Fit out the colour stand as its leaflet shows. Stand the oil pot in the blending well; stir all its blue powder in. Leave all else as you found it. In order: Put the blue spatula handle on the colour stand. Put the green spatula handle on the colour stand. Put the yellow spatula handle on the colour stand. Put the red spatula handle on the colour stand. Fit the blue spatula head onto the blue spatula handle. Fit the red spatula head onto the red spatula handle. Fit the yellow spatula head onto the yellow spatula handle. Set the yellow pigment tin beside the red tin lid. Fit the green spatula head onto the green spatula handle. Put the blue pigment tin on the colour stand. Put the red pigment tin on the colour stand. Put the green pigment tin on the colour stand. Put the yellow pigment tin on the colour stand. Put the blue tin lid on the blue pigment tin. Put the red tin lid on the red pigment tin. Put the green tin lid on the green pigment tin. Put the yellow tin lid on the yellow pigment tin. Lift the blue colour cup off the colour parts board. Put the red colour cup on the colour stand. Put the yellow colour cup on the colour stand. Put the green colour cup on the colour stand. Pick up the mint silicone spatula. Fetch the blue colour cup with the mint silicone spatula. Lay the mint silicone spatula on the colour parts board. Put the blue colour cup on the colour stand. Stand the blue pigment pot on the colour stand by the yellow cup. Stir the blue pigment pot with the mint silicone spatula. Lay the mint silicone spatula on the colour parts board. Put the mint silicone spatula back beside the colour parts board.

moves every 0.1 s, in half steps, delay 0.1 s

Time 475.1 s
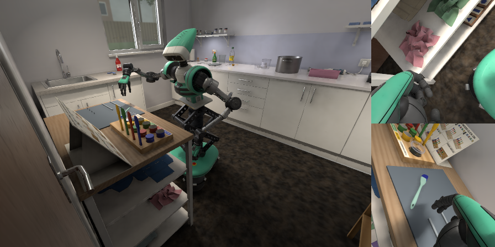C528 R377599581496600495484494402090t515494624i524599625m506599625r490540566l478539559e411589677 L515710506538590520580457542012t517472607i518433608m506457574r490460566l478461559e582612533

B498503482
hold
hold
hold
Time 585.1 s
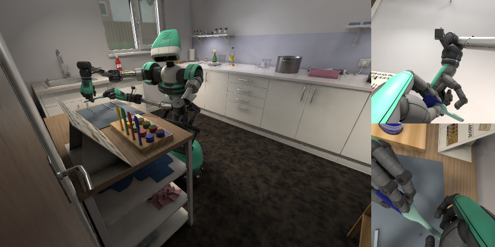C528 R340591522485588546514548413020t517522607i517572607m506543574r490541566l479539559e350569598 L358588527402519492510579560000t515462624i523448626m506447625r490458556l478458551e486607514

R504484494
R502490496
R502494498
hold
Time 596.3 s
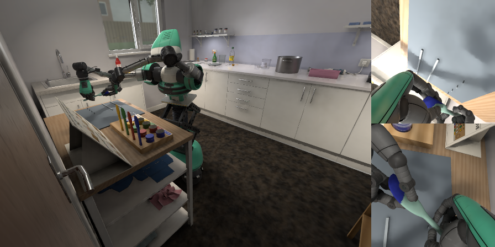C528 R336593530493586551521552417001t517535607i518559608m506543574r491540566l478539560e350570599 L355586528405532496480431431000t515462624i523448626m506448625r490458556l478458551e473527529

Rt500497499i500499499 Lt503482493i498511495m499508496
Rt500501498i501497497m500500499r500501499l500500499
Rt500505496i501494496m500500497r500500497l501500497
Rt501507497i502493496
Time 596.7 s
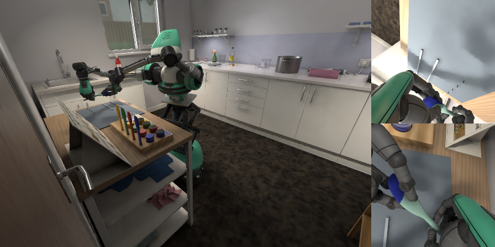C528 R336594529493585551521552417001t518535605i519557607m506543573r491540565l479539559e350570599 L355586528405532496480431431000t515462624i525449625m505447625r490458556l478458551e473527529

Rt501507497i501492497m500500497r500500497
Rm500500497r500500497l501500497
Rm500500497
Rt500507498i501493497m500500497r499500497
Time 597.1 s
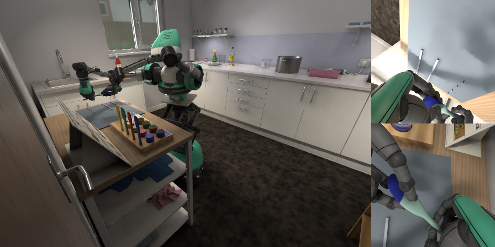C528 R336594529493585551521552417000t518536605i519555607m506543569r491540561l480539555e350570599 L355586528405532496480431431000t515462624i525449625m505447625r490458556l478458551e473527529

Rm500500497r499500497l500500498
Rt501507497m500500497l500500498
hold
Rt501505498i501495498m500501498r500501498l500501498
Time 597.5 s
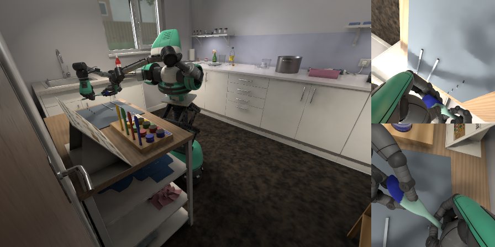C528 R336594530493585551521552417000t518540604i520551605m507543565r490540558l479539553e350570599 L355586528405532496480431431000t515462624i525449625m505447625r490458556l478458551e473527529

Rm500501498
Rt500501502i500500502m500500510r500500508l500499507
Rt500502502r500500509
Rt499494502i498510502r500502506l500499507
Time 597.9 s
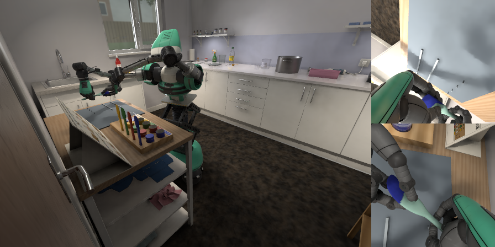C528 R336594530493585551521552417000t518540606i519552608m507543572r490540564l479539557e350570599 L355586528405532496480431431000t515462624i525449625m505447625r490458556l478458551e473527529

Rt500492500i499511500m500500502r500500502l500500502
Rt500492500i499510500m499501501r500500501
Ri499506499
Ri499502500
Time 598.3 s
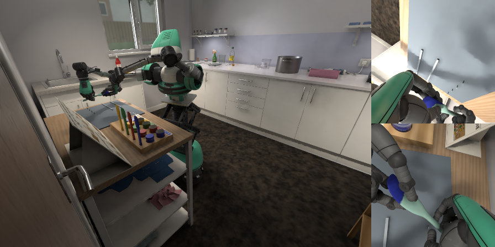C528 R336594530493585551521552417006t518532606i518563608m506544574r490540566l478539559e350570599 L355586528405532496480431431000t515462624i525449625m505447625r490458556l478458551e473527529

Ri499500500
Ri500499500
hold
R500498500
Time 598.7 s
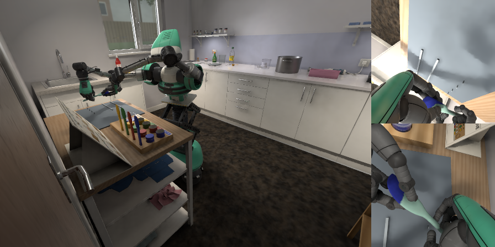C528 R336594529493585551521552417007t518531607i518563608m506544575r490540566l478539559e350570599 L355586528405532496480431431000t515462624i525449625m505447625r490458556l478458551e473527529

R500496500
R500494498 Li495511495m500509495
R502494496
R502494496
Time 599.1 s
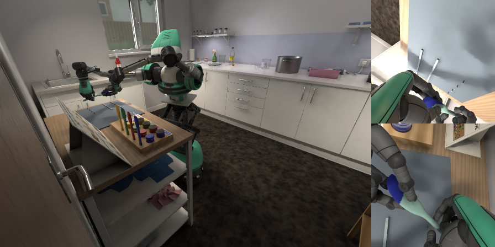C528 R335593529493585551521552417007t518531607i518563608m506544575r490540566l478539559e350569599 L355586528405532496480431431000t515462624i523449625m506447625r490458556l478458551e473527529

hold
hold
hold
R500502502
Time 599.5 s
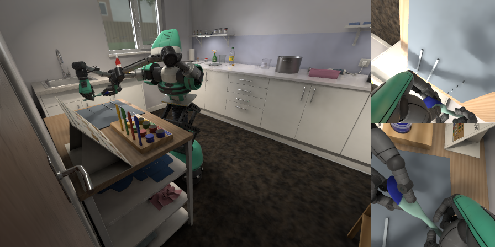C528 R336592529493585551521552417007t518531607i518563608m506544575r490540566l478539559e350569598 L355586528405532496480431431000t515462624i522448625m506448625r490458556l478458551e473527529

R500504504
hold
hold
hold
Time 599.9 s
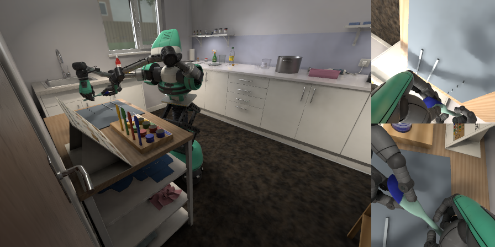C528 R335593529493586551521552417007t518531607i518563608m506544575r490540566l478539559e350570599 L355586528405532496480431431000t515462624i522448625m506448625r490458556l478458551e473527529

Rt500505500i501495500
hold
Ri500495500
Rt500499500
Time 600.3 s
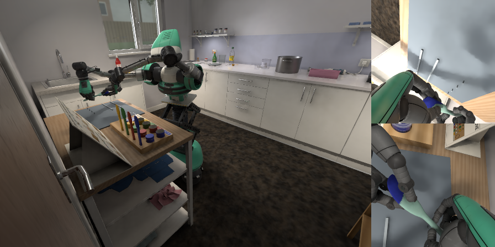C528 R335593529493585551521552417002t518535607i519560608m506544574r490540566l478539559e350570599 L355586528405532496480431431000t515462624i522448625m506448625r490458556l478458551e473527529

Rt500500498i500497498m500500499r500500499
Rt500503497i501495497m501500497r500500497l501501498
Rt501506496i502493496 Li498511496
Ri501494497m500500497r500500497l501501497
